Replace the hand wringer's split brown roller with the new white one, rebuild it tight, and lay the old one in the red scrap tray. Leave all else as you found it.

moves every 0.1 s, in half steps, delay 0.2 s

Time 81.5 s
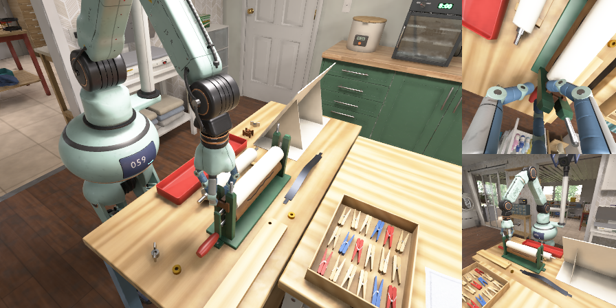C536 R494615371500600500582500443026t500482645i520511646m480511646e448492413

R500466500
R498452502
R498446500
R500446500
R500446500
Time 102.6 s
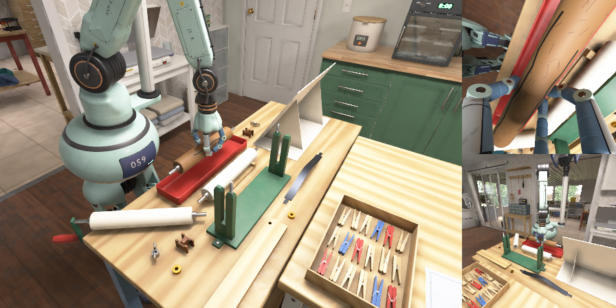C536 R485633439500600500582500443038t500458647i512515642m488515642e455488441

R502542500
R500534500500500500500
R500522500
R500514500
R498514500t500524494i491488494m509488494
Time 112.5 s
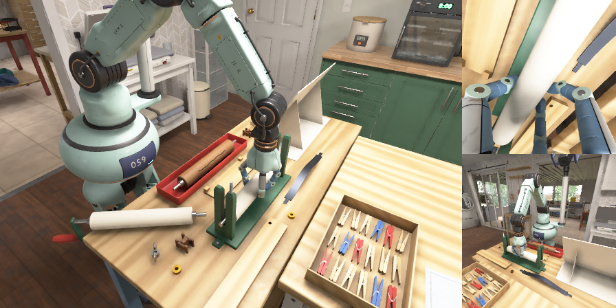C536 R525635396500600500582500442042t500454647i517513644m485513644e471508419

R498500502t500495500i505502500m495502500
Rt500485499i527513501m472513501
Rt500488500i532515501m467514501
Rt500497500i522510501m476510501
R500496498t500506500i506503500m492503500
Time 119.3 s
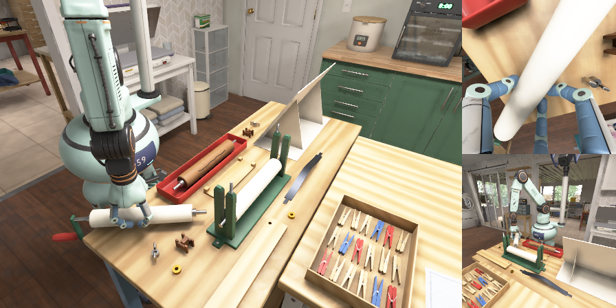C536 R441640373500600500510500400038t500457647i513514642m488514642e433493399

R571424517500474500500
R578430520500472502500i489483490m511483490
R582434519500470502500
R584438521500470500500
R586440520500470500500
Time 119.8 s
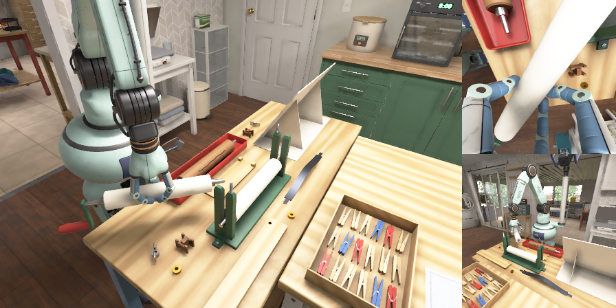C536 R459620377499600499532499405037t500457647i511515641m490515641e433483417

R587444522500470502500t500530490i490482491m511482491
R589446522500470502500
R591450522502470500500
R591450522502470500500
R591452523500470502500i488485490m512484490
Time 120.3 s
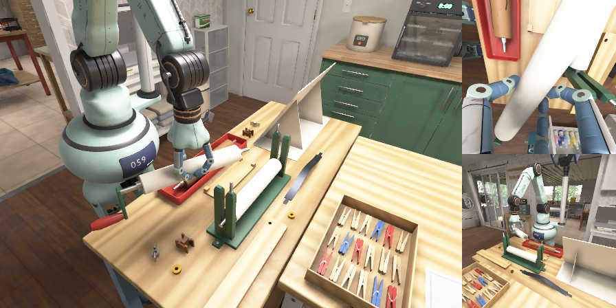C536 R483605383498600497558499418036t500457647i511515642m490515642e437482425

R593454525500470502500
R595460525500472502500
R592466521500476500500
R584476521500482500500
R569486518500488500500
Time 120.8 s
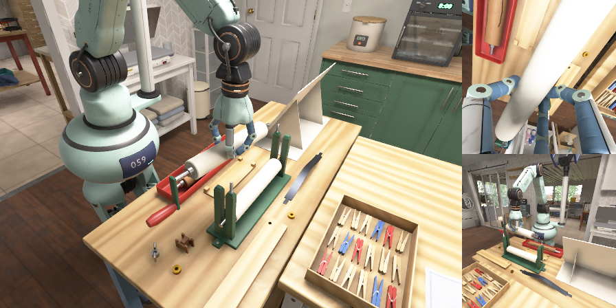C536 R509594390497600496578500437036t500457647i510515641m491515642e447486427

R548500512
R524508507
R509506502
hold
hold
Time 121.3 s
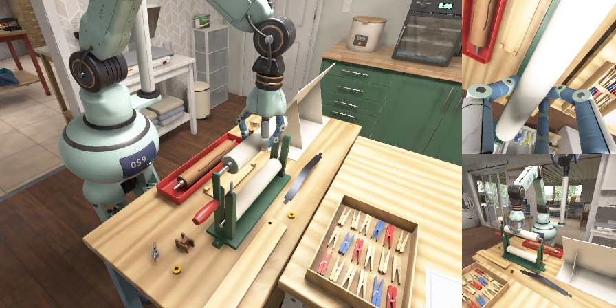C536 R523594393497600496582500443036t500458647i510515641m491515641e454490427

hold
R498496500
hold
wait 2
R498510500500500502500
R498528498499500504500
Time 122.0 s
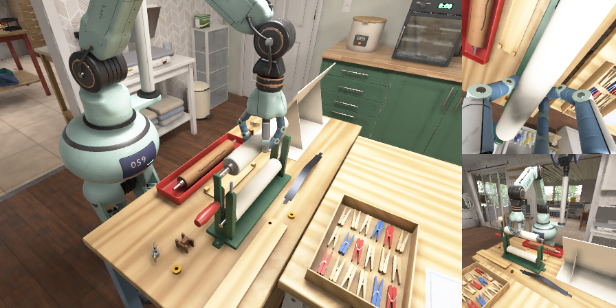C536 R523594393497600496582500443036t500457647i510515641m491515641e454490427

R498540500
R500540502
R500532502
R501522504i489484491m510483490
R501518504
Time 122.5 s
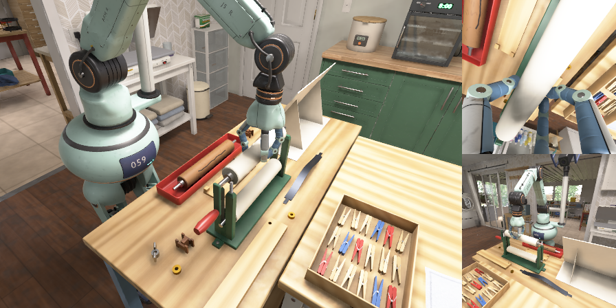C536 R523604393496600495582501443036t500457647i510515641m491515641e459494425

R500518502502502500500
R498518500505502497500
R498522498507500494500
R498532498
R498540500
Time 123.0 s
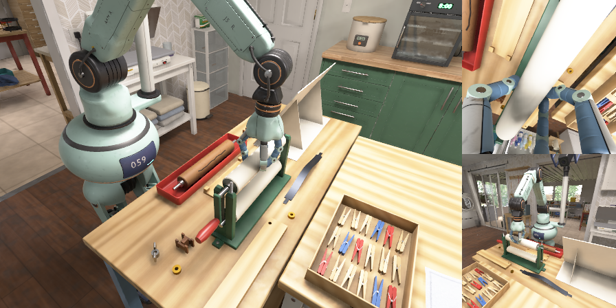C536 R523611393497600498582501442036t500457647i510515641m491515641e461496423

R500536500
R500528500
R500516500
R498514502t500523494i492488494m509490493
R498508502t500508498i497496498m503495498
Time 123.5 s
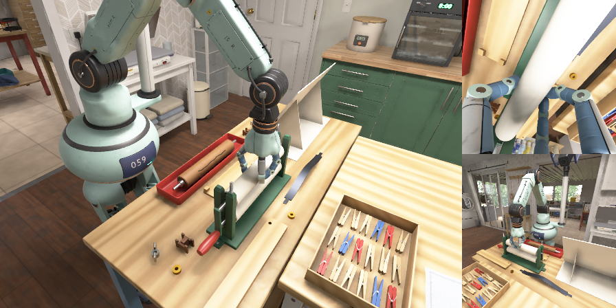C536 R523621393498600499582501443036t500457647i510515641m491515641e465500421

R500502500t500499500i501500500m499500500
Rt500497500i503501500m497501501
Rt500496500i504502500m495502500
Rt500484500i528512504m470513504
Ri533511504m466511504
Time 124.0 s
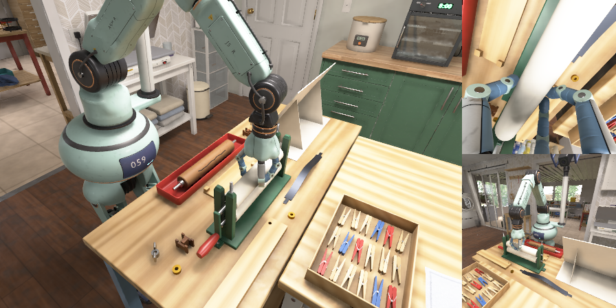C536 R523623393498600499582501443041t500454647i511516641m490517641e466501421

Rt500494499i525507503m474507503
Rt500505500i511502501m489501501
R500496500t500508500
R500480500t500506500m499499500
R500462500t500505500i495496501m505496501
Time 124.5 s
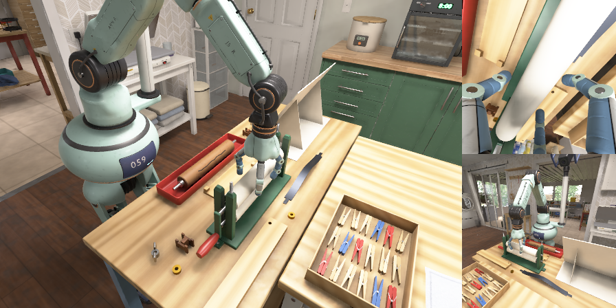C536 R523623393498600499582501443088t500445647i543526646m457526646e465501421

R498446500t500512500i490493500m510493500
R495434497t500512500i490493500m510494500
R479422488t500512500i490493500m510494500
R460416478502500500500t500512500i490494500m510494500
R440426466t500504499i496498499m504497499
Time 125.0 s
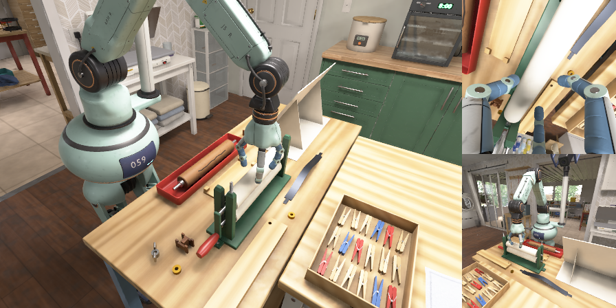C536 R522610393498600499582500443063t500459647i534520646m466520647e458494424

R423442455t500512497i486492495m515492495
R414462451t500504499i496498499m505498499
R409480448500498500500t500512497i487492495m513493495
R409500448t500500501i500500501m500499501
R409518448t500496502i506503503m494503503
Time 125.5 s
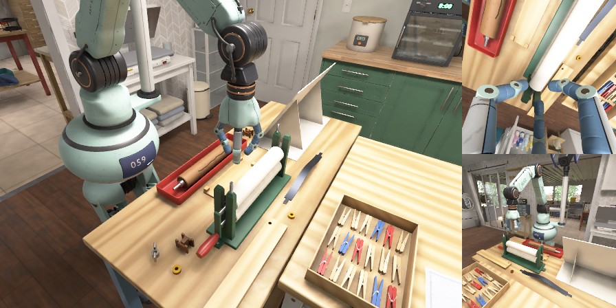C536 R503594382500600500582500443035t500473645i521512644m479512644e441484424

R413536449502500502500
R419552454t500497501i505503502
R430570460
R440582466498500500500
R454592475
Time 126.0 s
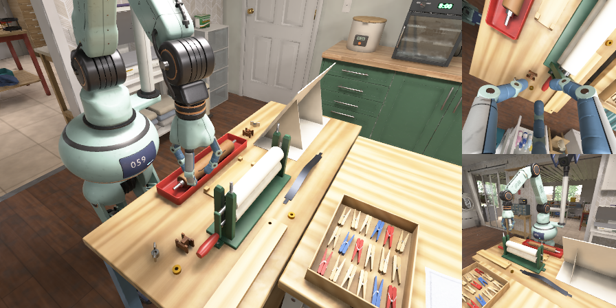C536 R479603368500600501583501444042t500471647i525514647m475514647e436484417

R467598480
R479594488
R487584495
R493566497
R498546498
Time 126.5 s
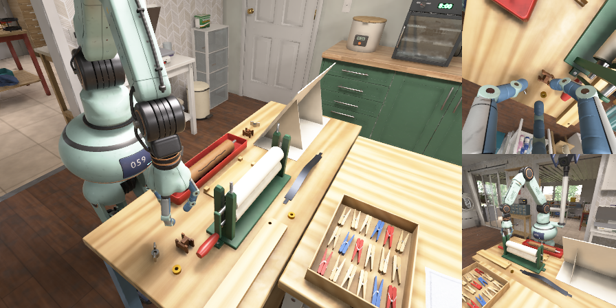C536 R469628363500600501583501444042t500471647i525514647m475514647e442494403

R500522500
hold
hold
hold
hold
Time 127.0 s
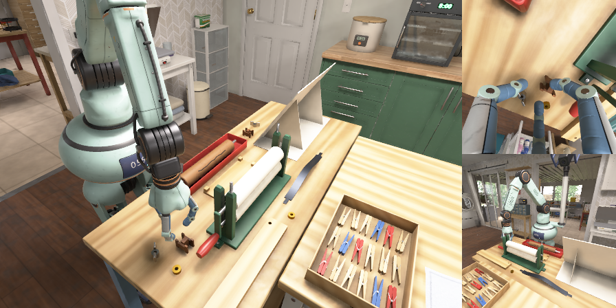C536 R468636363500600500583500444042t500471647i525514647m475514647e444498399

R500516500
R500532500
R502534500
R500528502t500505500i496498500m505497500
R500520500
R498516500t500505500i496498500m505497500
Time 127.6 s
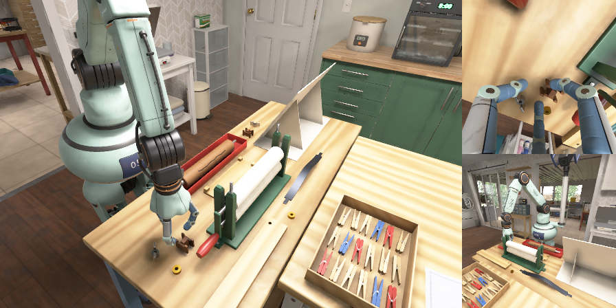C536 R469642363500600500583500444042t500471647i525514647m475514647e446502396

R500508500t500505500i496497500m505498500
Rt500501500i499499500m501499500
Rt500502499i495497498m505497498
Rt500502498m506497497
Rt500504498i493497497m507497497
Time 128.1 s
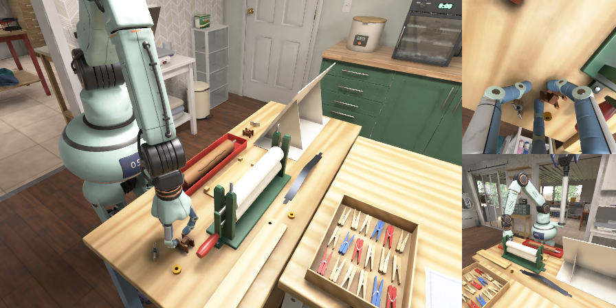C536 R469645363500600500583500444031t500477647i521512647m480511647e447504395

Ri493498498
Rt500502500
hold
hold
hold
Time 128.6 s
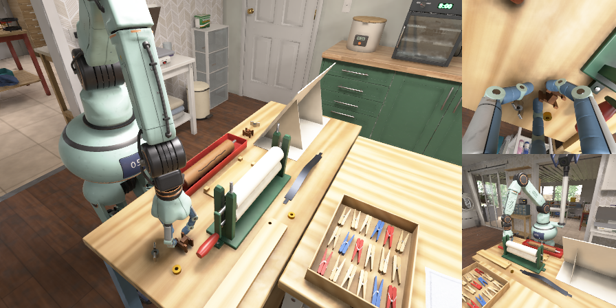C536 R469645363500600500583500444026t500482645i520510646m480509646e447504395

R500480500
R500456500
R502428502
R509406502
R515392505
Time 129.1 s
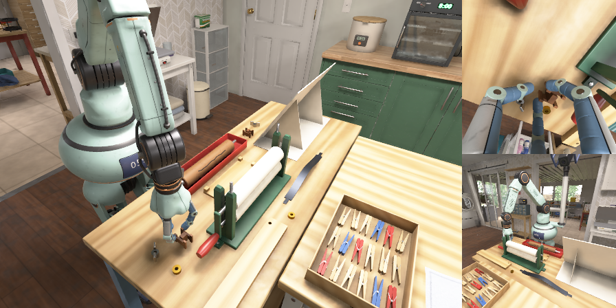C536 R469636363500600500583500444025t500482645i520510646m480509646e444498400

R522392506m507499498
R533394509500500498500
R543400511
R554404515502498498500
R563414519502496498500
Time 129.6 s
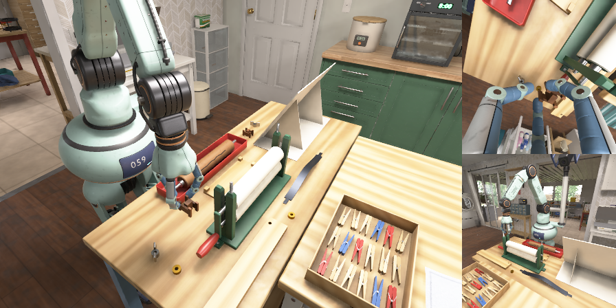C536 R476607365501600499583498444025t500482645i520510646m480509646e436485416

R567434518
R563454517500498498500
R550478514
R533494511
R517502504
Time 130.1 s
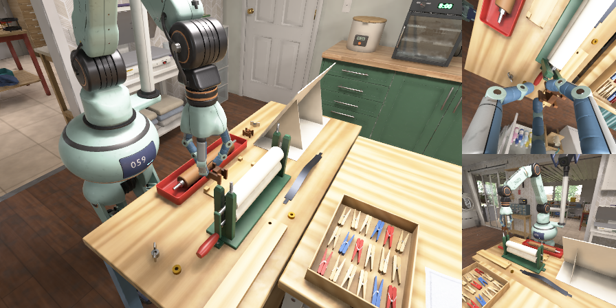C536 R492591370503600499584497446025t500482645i520510646m481509646e437483422

hold
hold
hold
hold
R500514500499500496500
R500530500496498493500
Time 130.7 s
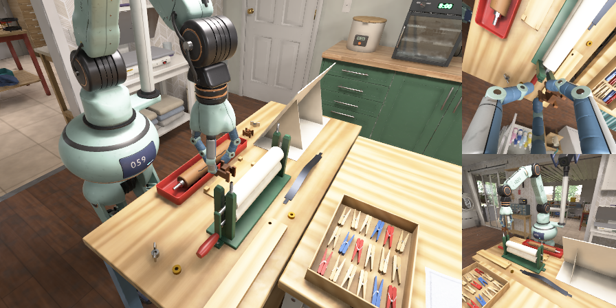C536 R495591370503600499584497445025t500482645i520510646m481509646e438483421

R498540500497498495500
R498546500
R500550500
R500550500
R500548500
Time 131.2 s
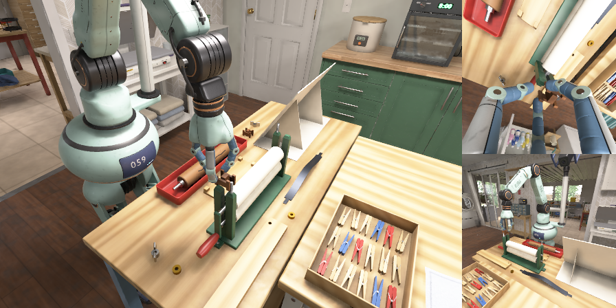C536 R495602370506600498584493446025t500482645i520510646m481509646e441485419

R498542498
R498534498
R500528500
R500522500
R500516500
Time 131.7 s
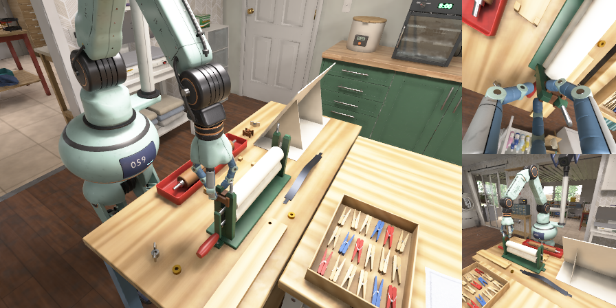C536 R494612370506600498584493446025t500482645i521510646m481509646e445489414

Rt500497501i496500499m504500499
R500502500500498498500t500493502i500502500m499503500
Rt500491501i503504500m496505500
Rt500493501i504504500m496505500
Ri503503500m496504500
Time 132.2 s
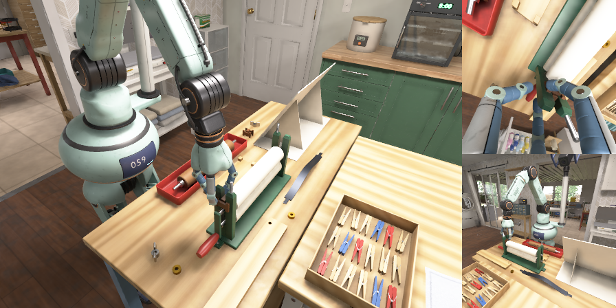C536 R494615370507600498584493447031t500477646i521511647m479510646e445490414

Rm498502500
R500496500t500498500i501501500m498501500
R500480500
R500462500
R501446504
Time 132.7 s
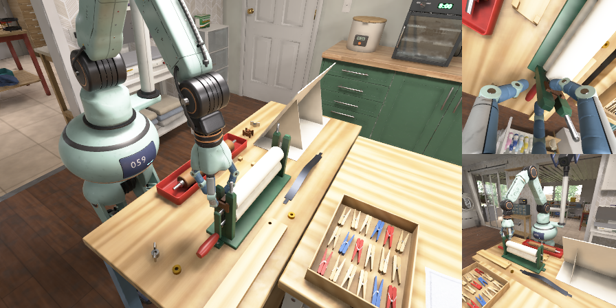C536 R494614370507600498584493447042t500471647i525514647m475515646e445489414

R503440512500500502500
R506446538
R512458565
R515472589500500502500
R518486604
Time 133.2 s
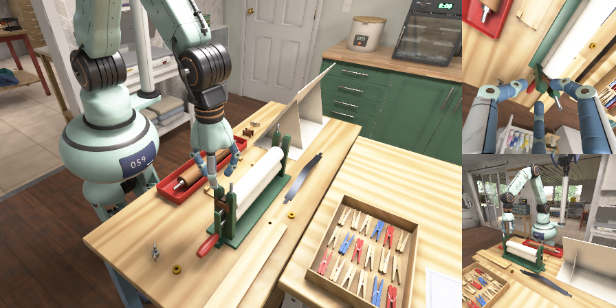C536 R495600376507600498584493447043t500470647i525515647m474515646e439483423

R519498608502502502500
R519506606503502503500
R519512608
R519514608502500502500
R519518608502502502500
